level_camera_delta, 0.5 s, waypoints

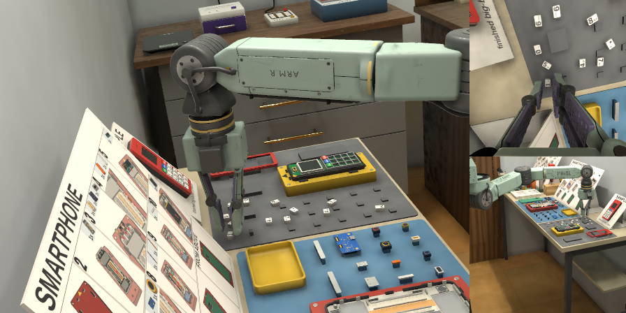R -76 463 843, 0 100 0, 99 0 -14, 15. Base. Camera 1259, -6 39 92, 99 14 0

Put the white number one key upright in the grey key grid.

R500513501 B500500500
